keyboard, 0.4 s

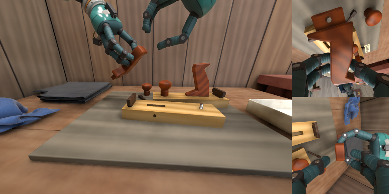R 25 -61 295, -74 65 18, -63 -76 17, 38, tips 0 -28 146, 12 27 147, -12 27 147. L -40 -10 319, 61 78 -16, 48 -20 85, 29, tips 0 23 144, 12 -23 146, -12 -23 146. Base. Head -5 20. Camera 156, 0 34 94, 100 0 0

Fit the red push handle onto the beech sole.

L> d1 r2 s1 k1 q1 x15
